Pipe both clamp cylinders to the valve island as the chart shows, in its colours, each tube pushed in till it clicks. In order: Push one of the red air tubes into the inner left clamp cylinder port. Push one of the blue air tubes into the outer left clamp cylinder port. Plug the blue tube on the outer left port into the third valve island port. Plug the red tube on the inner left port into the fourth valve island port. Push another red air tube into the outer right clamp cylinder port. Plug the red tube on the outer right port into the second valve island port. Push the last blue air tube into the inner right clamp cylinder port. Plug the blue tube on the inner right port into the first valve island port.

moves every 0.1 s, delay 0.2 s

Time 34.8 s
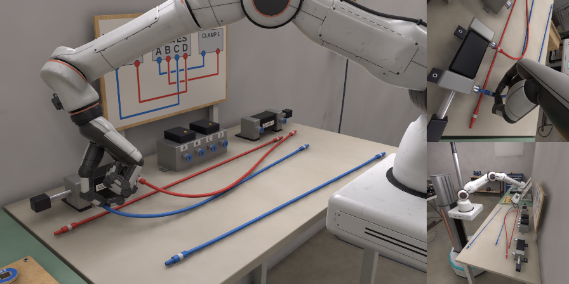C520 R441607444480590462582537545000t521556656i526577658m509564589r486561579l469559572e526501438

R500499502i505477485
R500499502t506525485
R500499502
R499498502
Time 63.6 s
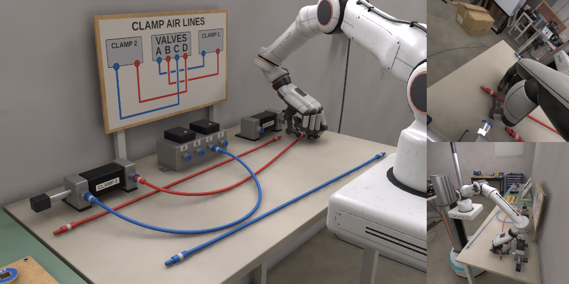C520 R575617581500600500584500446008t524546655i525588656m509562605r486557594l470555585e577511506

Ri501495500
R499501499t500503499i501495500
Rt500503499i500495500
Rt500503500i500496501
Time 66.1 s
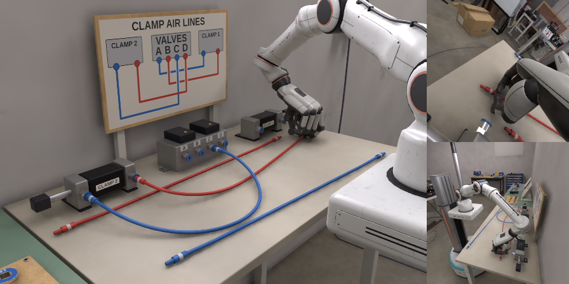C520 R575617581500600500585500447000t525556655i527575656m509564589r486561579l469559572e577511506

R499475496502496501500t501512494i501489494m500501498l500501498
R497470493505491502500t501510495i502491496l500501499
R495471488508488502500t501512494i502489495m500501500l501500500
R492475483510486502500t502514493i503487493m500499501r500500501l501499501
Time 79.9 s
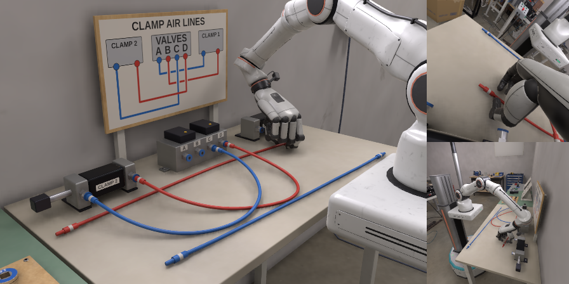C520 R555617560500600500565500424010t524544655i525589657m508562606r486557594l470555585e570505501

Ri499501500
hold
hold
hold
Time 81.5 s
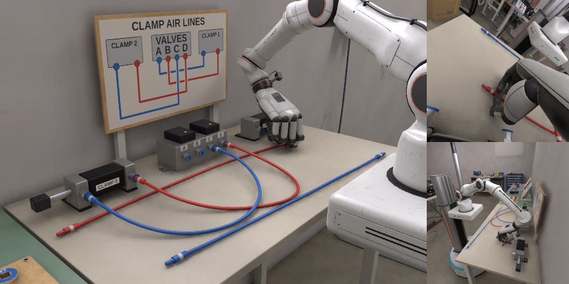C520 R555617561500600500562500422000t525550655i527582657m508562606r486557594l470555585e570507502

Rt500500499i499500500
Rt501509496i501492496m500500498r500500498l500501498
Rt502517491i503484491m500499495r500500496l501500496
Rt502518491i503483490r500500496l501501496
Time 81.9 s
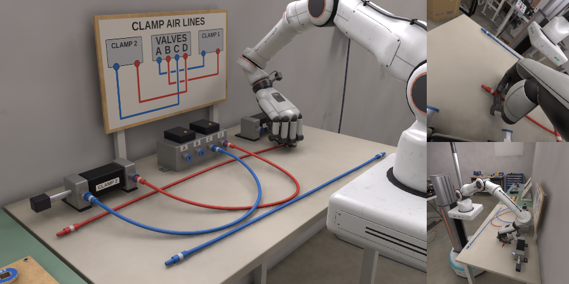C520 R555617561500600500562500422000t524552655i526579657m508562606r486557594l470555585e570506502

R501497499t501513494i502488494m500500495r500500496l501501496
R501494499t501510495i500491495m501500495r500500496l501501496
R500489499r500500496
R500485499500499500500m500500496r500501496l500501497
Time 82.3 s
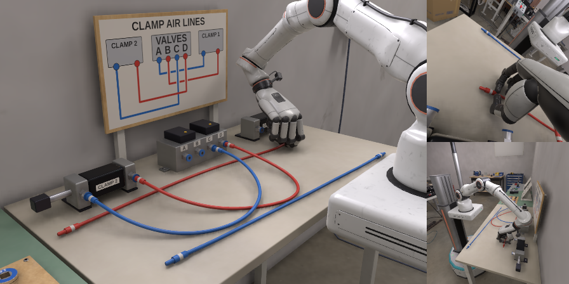C520 R555617561500600500562500422000t526554654i531576656m509561600r486557589l470556580e571506501

R502479499501495501500m500500496r500501496l500501497
R505475500502491501500m500500496r499501496l500501497
R510476500504487501500t502511495i502489495m500500496r499501496l500501497
R514480500504484500500t502513493i502487493m500501497
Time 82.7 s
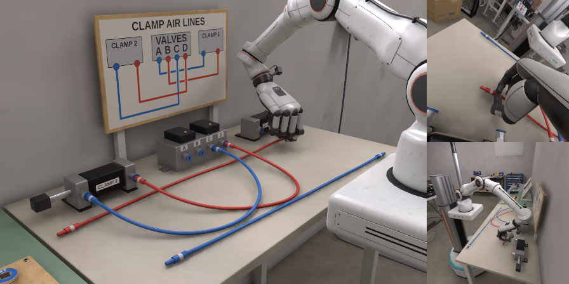C520 R555611561499600501565501424000t524554654i527577656m509562595r486558584l470558576e571502499

R516484500505483500500t502516492i502485491r500502498l500501498
R518488501505483500500t502518490i502483489m500502498l500501499
R520492501505483499500t503521489i503481488r500502499
R520494501505484498500t503522488i503479487r499502499
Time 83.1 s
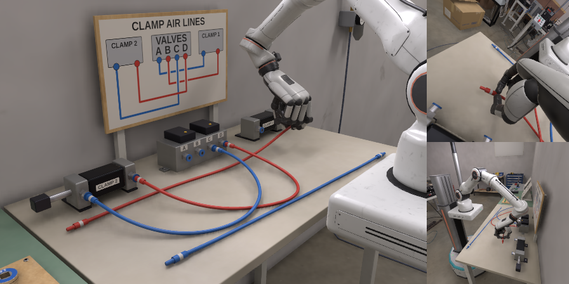C520 R561602562497600507581507441000t524554654i528576656m509562590r486559580l469559573e574488492

R519496501505484498500
R519497501505484498500t504522487
R519497501505483497500
R519497501505483497500
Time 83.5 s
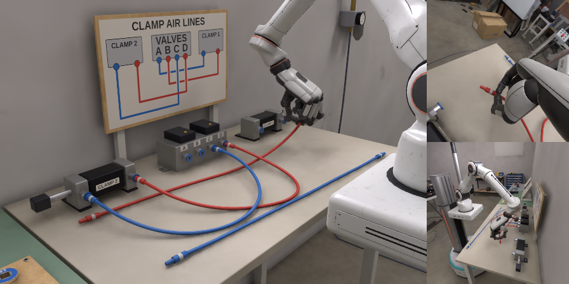C520 R569600564495599513593510464000t524555654i527575656m509564589r486561579l469560572e578478484

R518497501504483497500
R518498501503483496500
R519497501503483496500
R518497502503484496500
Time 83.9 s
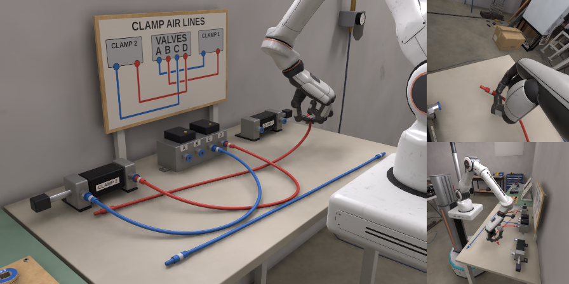C520 R577599565494598519599508491000t524555654i527575656m509564589r485561579l469560572e582471478

R518497502503484496500
R519498502502483495500
R519498503501483495500
R519497505501483496500
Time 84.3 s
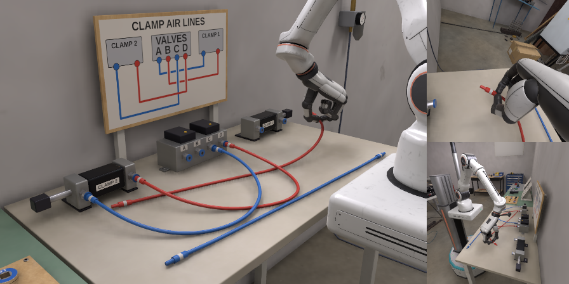C520 R585599566494598521598502517000t524555654i527575656m509564589r485561579l469560572e587466473

R519497507502483496500
R519498509502483496500
R518499511502483495500
R517499513502483495500
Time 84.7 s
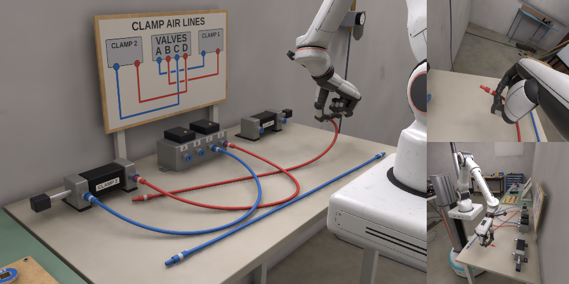C520 R593598569494598521590496543000t524555654i527575656m509564589r485561579l469560572e592463469

R515499517501483496500
R512501520500485497500
R499505522499487497500
R483509521496490498500
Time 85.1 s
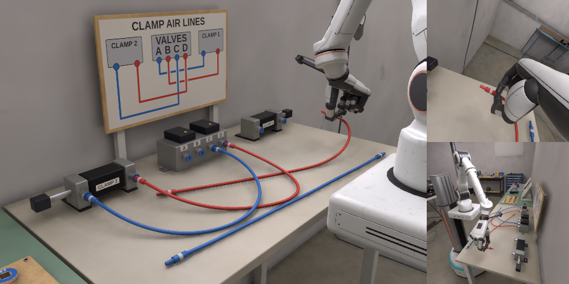C520 R600598575495598520575490565000t524555654i527575656m509564589r485561579l469560572e596463469

R468511512493495499500
R460511503492499499500
R460510500493500499500
R467509502494500499500
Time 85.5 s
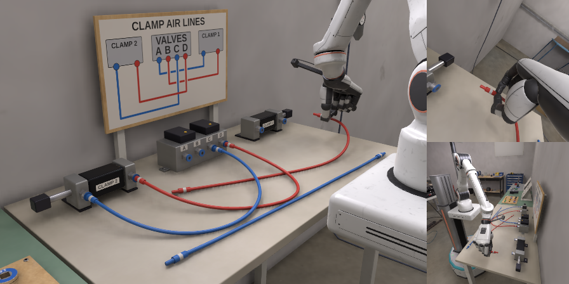C520 R594602582495599512564494576000t524555654i527575656m509564589r485561579l469560572e595467476

R474508505496500500500
R480507506
R488504506
R493502504
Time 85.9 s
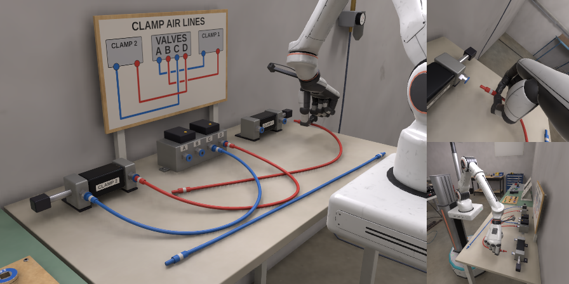C520 R578607583497600503565499576000t524555654i527575656m509564589r485561579l469560572e587472481

R497500502
Rt503519490i503483490m500501499
Rt502514493i502487493m500501498r500501498l500501499
Rt501510495i501491495
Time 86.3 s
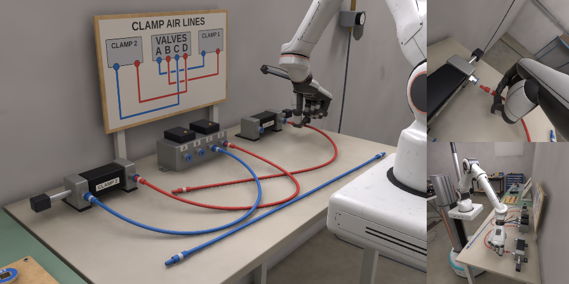C520 R574609585497600503565500576000t524555654i527575656m509564589r485561579l469560572e585475484

Rt502511495r500501499
Ri502490495m500500501l501499501
R500499500r500500501
R499499504
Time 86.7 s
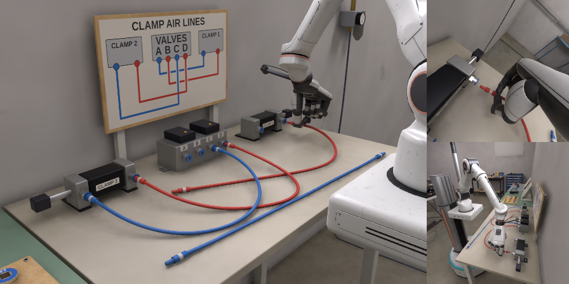C520 R574608585497600503564500576000t524555655i526575656m509565587r486562578l468561571e585475483

R498499507
R498499506m500499501
R498499502
R498499501
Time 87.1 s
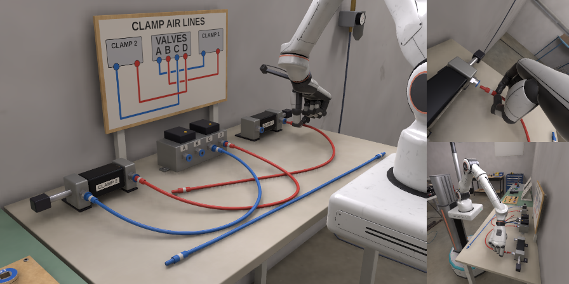C520 R574608587497600503564500576000t524555655i526575657m509565588r486561579l469560572e585476484

R498498501
R498499501
hold
R499499500
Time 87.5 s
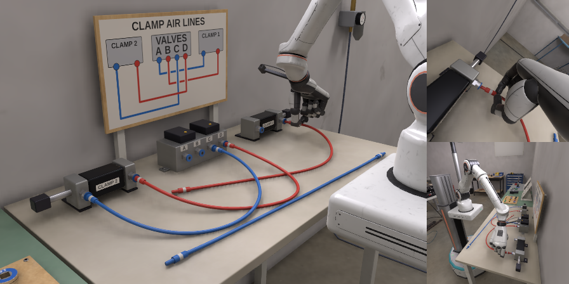C520 R573608588497600503564500576000t524555655i526576657m509564589r486561579l469560572e585476485

hold
hold
R497498498499505499500
R494498498499509499500
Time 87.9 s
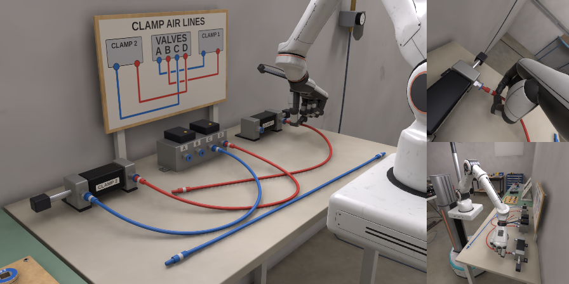C520 R572608589497600503564500576000t524555655i526576657m509564589r486561579l469560572e584477485

R493499500499506499500t502513494i502488494
R493499503t502515492i503486492
R493498506t503517491i504484491
R493499506t503519489i504482489
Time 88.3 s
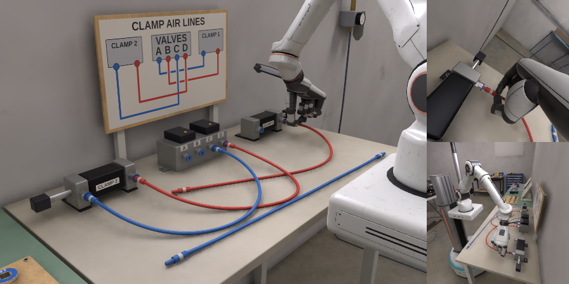C520 R570608588498600502571500571000t524555655i526576657m509564589r486561579l469560572e582478486

R492498507501500500500t503521488i504480487
R491498508t504524486i505478485
R493498506
Ri505478486
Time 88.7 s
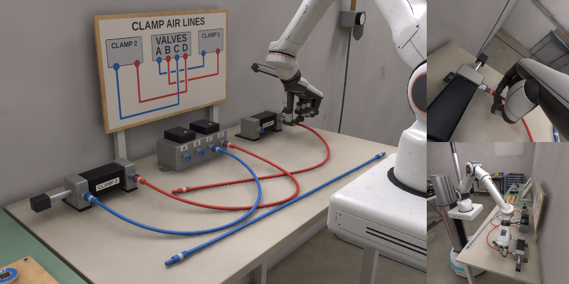C520 R569608590498600502571500570000t524555655i526575657m509564589r486561579l469560572e581480488

hold
hold
R498498502t504520488i504481488m500500501r500499501l501499501
R501499499500500500500t502508494i501493494m500501505r500499502l502497504
R501499499t501494500i499508499m500499512r500499507l501498507
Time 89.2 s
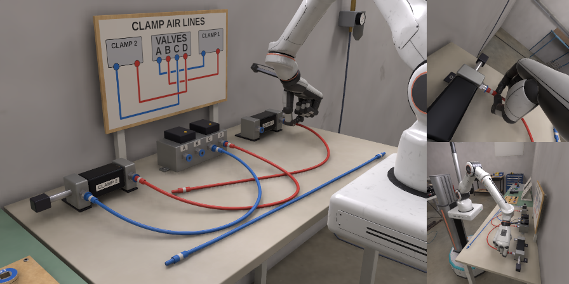C520 R569609590498600502571500570000t524556655i526576657m509564589r486561579l469560572e581480488

Rt500488502i498513500m500499509r500498508l501498507
R501499499t500488502i498513501m500499506l500499505
Rt500492500i499508501m499500503r500499503
Rt500498498i500502500m499500503r500500503l500500502
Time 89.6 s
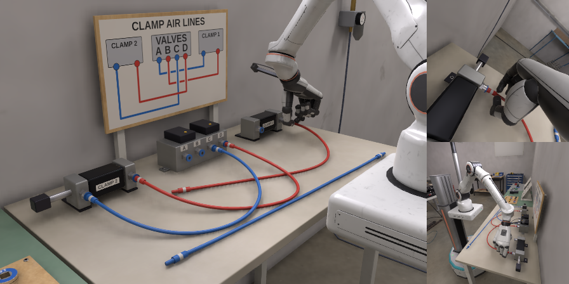C520 R568608590498600502571500570005t524548656i525585656m509563599r486559587l470557579e581480487

R501498498t500501499m500500503l501500502
R501490497m500500503r500500503l501500502
R502480494i500499500l500500502
R499471487501498500500m500500502r500499502l500500502
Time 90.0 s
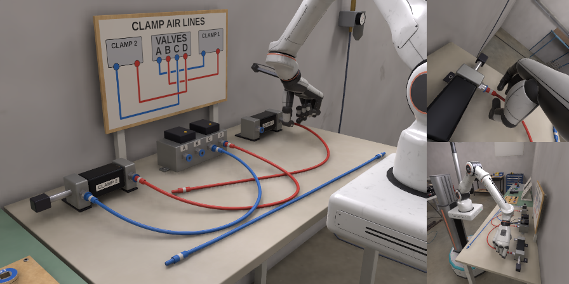C520 R569608589498600502571500570011t524544655i525590657m509562603r486559591l470556582e581480487

R494467478502496501500
R486472468504493501500r500499502
R478480459506491501500m500500501
R473489454508489502500
